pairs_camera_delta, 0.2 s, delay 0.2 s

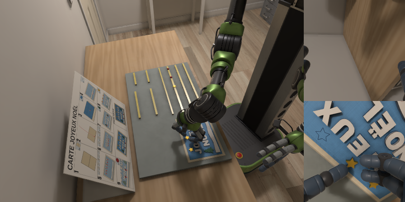R 149 148 845, 12 65 75, 88 27 -39, 15, tips 0 -17 130, 12 15 131, -12 15 131. L 343 191 631, -81 58 6, 39 48 79, 126, tips 0 75 145, 12 -74 147, -12 -74 147. Base. Camera 776, -9 -65 -76

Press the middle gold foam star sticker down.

R: position x=+9 y=+7 z=+4 rotation rx=-1.8 ry=+2.7 rz=-2.1 grip=+1 thumb thumb_x=+0 thumb_y=+0 thumb_z=+0 index index_x=+0 index_y=+1 index_z=+0 middle middle_x=+0 middle_y=+1 middle_z=+0 | L: position x=+0 y=+0 z=+0 thumb thumb_x=+0 thumb_y=+0 thumb_z=+0 | base forward=+0 left=+0 turn_left=+0.0
